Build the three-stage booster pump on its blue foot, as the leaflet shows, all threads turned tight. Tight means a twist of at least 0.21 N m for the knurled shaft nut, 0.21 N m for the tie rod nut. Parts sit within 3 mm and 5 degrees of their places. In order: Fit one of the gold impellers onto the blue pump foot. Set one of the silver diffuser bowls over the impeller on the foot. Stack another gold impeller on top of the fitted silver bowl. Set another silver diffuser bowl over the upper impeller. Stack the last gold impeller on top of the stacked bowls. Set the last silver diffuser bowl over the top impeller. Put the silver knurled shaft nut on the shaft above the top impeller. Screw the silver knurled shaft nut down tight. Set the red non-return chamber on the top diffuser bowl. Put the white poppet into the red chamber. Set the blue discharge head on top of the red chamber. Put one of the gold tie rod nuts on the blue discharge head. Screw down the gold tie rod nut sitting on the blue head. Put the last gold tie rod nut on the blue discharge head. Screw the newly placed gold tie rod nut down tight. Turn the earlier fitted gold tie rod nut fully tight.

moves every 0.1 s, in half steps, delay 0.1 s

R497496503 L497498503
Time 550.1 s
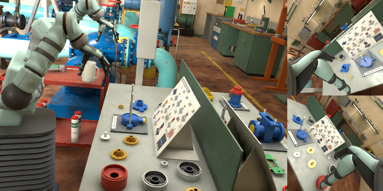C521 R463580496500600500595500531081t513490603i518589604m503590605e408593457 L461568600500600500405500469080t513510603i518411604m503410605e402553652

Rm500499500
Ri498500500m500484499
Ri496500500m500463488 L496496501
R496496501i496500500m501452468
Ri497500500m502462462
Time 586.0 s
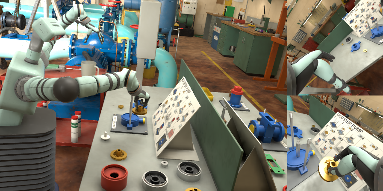C521 R510630551490596526592500539007t512525604i513553605m505537553e442591476 L432586675500600500401500486080t513510603i518411604m503410605e358583709

R495390509500508500500e506472521
R489404524500518500500e511466530
R483424540500530500500
R481448549500536500500
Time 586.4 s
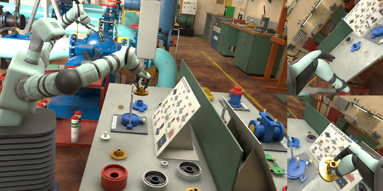C521 R509610554491596526595500532008t512525604i513553605m505538553e443585480 L432586675500600500401500486080t513510603i518411604m503410605e359583709

R479468551500538500500
R481482549500538500500
R480490548500538500500
R480496548500536500500
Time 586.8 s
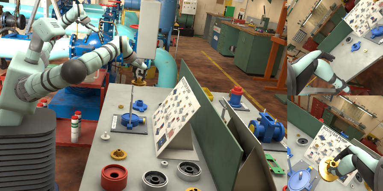C521 R506603566500596527600500500008t512525604i513553605m505538553e445578488 L432587675500600500401500486080t513510603i518411604m503410605e359583709

R480502548500536500500
R480510548500538500500
R481520549502538499500
R481542546502536499500
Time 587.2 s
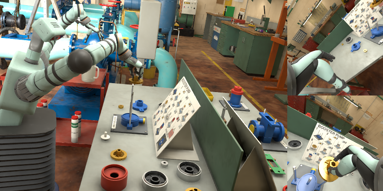C521 R502605577508596526596500472008t512525604i513553605m505538553e448571500 L432586675500600500401500486080t513510603i518411604m503410605e358583709

R482564541500532500500
R487580526500522500500
R493588511500510500500
R497574500
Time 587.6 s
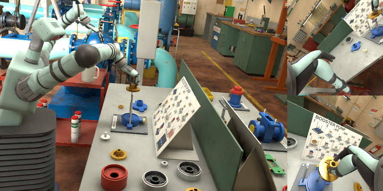C521 R499621585513596524588499453008t512525604i513553605m505538553e452569513 L432587675500600500401500486080t513510603i518411604m503410605e359583709

R497548497
R497522497t503517495
hold
hold
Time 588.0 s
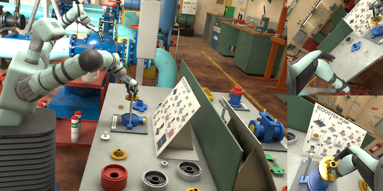C521 R499631585513596524588500453008t512525604i513553605m505538553e455573514 L432586675500600500401500486080t513510603i518411604m503410605e358583709

hold
R497504497501500502500
R497514497504502502500
R497516497
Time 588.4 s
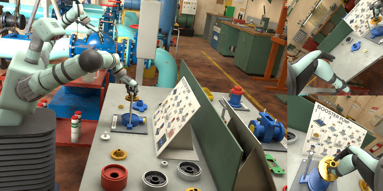C521 R499632585513596525588501453008t513525605i513553605m505538553e455573514 L432587675500600500401500486080t513510603i518411604m503410605e358583709

R496516498
R496522498
R497530497
R499540498
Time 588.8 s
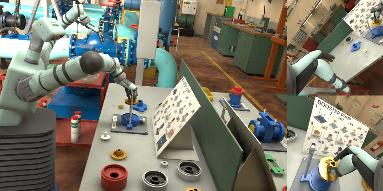C521 R499637585513596525588501452008t513525605i513553605m505538553e457575514 L432587675500600500401500486080t513510603i518411604m503410605e358583709

R499548498
R497552497
R496552498
R497546500e513520515
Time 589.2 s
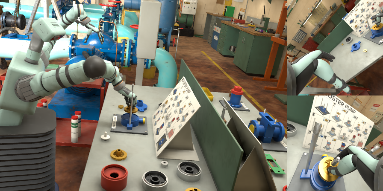C521 R499649585512596525588501452008t513525605i513553605m505538553e460580516 L432587675500600500401500486080t513510603i518411604m503410605e358583709

R499536498
R497524497
R496514498
hold
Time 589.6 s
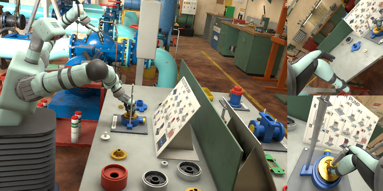C521 R499657585512596525588501452007t513526605i513553605m505538553e462584518 L432587675500600500401500486080t513510603i518411604m503410605e358583709

R499498498
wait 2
Rt501513496i502488496
Rt501504499i501496499
Rt500499500i500501500
Rt500499500i500501500
Rt500498500i500502500
Rt500498500i500502500
Rt500493500i500505500m500500501
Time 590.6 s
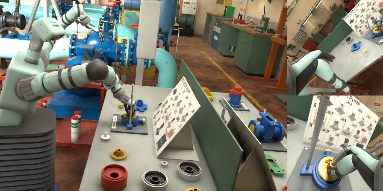C521 R499658585512596526588501452011t513523605i513556605m505538553e462584518 L432587675500600500401500486080t513510603i518411604m503410605e358583709

Rt500494500m500499504
Rt500496500i500503500m500498506
Rm500499506
Rm500500505
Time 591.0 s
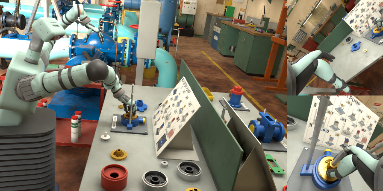C521 R499658585512596526588501452018t513518605i513560605m505536557e462584518 L432587675500600500401500486080t513510603i518411604m503410605e358583709

Rm500500502
Rm500500502
Rm500500502
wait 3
R497498497
hold
hold
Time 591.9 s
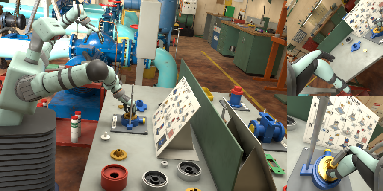C521 R499658585512596526588501452018t512518605i513561605m505536562e462584518 L432587675500600500401500486080t513510603i518411604m503410605e358583709

hold
R499474498t500495500i500505500
R499446498t500494500i500506500
R497422500
R497404500
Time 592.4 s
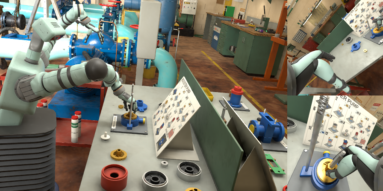C521 R499652585512596526588501452023t512515605i513564605m505536562e460582517 L432587675500600500401500486080t513510603i518411604m503410605e358583709

R499394498
R499392498
R500392497
R499394493
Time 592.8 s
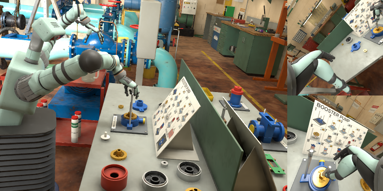C521 R499630585512596526588501452027t512512605i513567605m505536562e455573513 L432586675500600500401500486080t513510603i518411604m503410605e358583709

R502398477500504500500
R509410457500510500500
R517440432499518498500
R522474410499522498500
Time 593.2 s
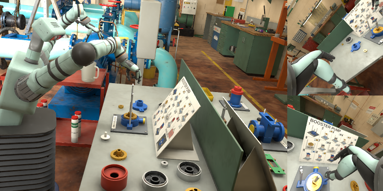C521 R500609580513596525586502449027t512512605i513567605m505536562e449566510 L432587675500600500401500486080t513510603i518411604m503410605e358583709

R524506403500524500500
R525528402498524501500
R524536403497524500500
R521536405499524498500
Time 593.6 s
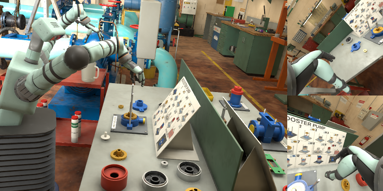C521 R506609559517596522576502435027t512512605i513567605m505536562e445569498 L432586675500600500401500486080t513510603i518411604m503410605e358583709

R521536405499524498500
R521538405500524500500
R522538407498522501500
R524536406497522500500
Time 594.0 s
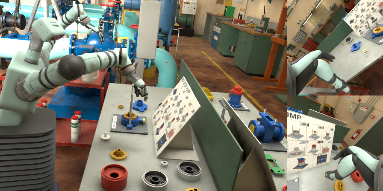C521 R511618538521596519563501422027t512512605i513567605m505536562e443576487 L432586675500600500401500486080t513510603i518411604m503410605e358583709

R524536406499524498500
R522536407499524498500
R520536408499524498500e492518481
R522538407500524500500e494514487
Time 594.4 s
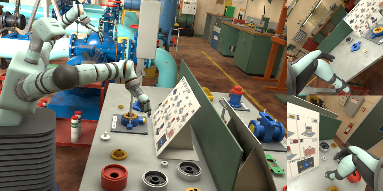C521 R517626517524596514548501412027t512512605i513567605m505536562e440582479 L432586675500600500401500486080t513510603i518411604m503410605e358583709

R522536407498522501500
R522536407497522500500
R522536407499524498500
R522536407499524498500
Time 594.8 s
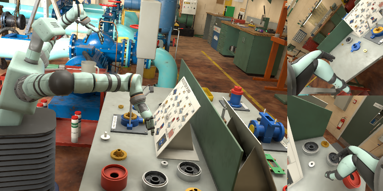C521 R522635496526596509532501405027t512512605i513567605m505536562e438586476 L432586675500600500401500486080t513510603i518411604m503410605e358583709

R522536407499522498500
R522538410499522498500
R519544419499522498500
R516548435499518498500
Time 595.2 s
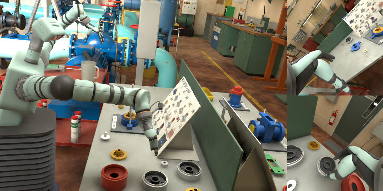C521 R527645474527596504514500401027t512512605i513567605m505536562e440590475 L432586675500600500401500486080t513510603i518411604m503410605e358583709

R510546461499510498500
R503536487
R499518498
R497502503
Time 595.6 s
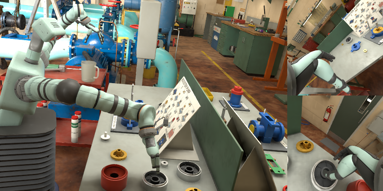C521 R530655465527596501506500400027t512512605i513567605m505536562e444594477 L432586675500600500401500486080t513510603i518411604m503410605e358583709

hold
hold
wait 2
R497496503
hold
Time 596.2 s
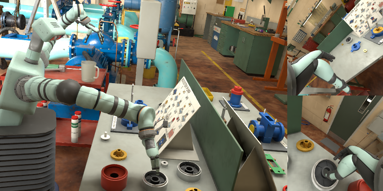C521 R530656465528596501506500400027t512512605i513567605m505536562e444594477 L432586675500600500401500486080t513510603i518411604m503410605e358583709

R497496503
hold
hold
hold
R497518500
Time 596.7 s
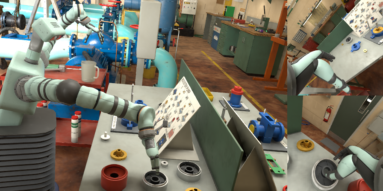C521 R530656465528596501506500400027t512512605i513567605m505536562e444594477 L432586675500600500401500486080t513510603i518411604m503410605e358583709

R496540501501502502500
R497542503
R497536500
R497528500
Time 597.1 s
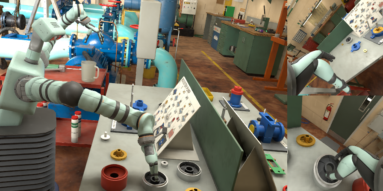C521 R530665465527596502505500400027t512512605i513567605m505536562e446596478 L432586675500600500401500486080t513510603i518411604m503410605e358583709

R496518501
R496506501
hold
hold
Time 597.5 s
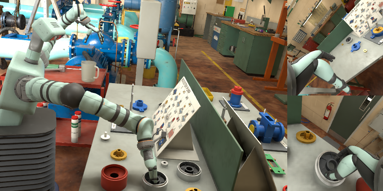C521 R529668465527596502505500400027t513512605i513567605m505536562e447598479 L432586675500600500401500486080t513510603i518411604m503410605e358583709

hold
Rt500507500i500495500
hold
Ri500495500
Rt500506500i500495500
Rt500505500i500499500
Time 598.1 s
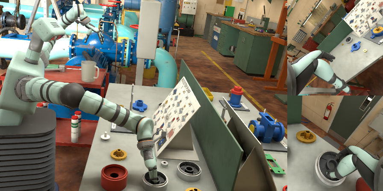C521 R529668465527596502505500400020t513517605i513563606m505536562e447598479 L432586675500600500401500486080t513510603i518411604m503410605e358583709

Rt500504499i501496499
Rt500513497i501487497m500500498
Rt501521493i502478493m500500497
Rt502524492i503475492
Rt502521494i503478494m500500497
Rt501513497i502486497m500500497
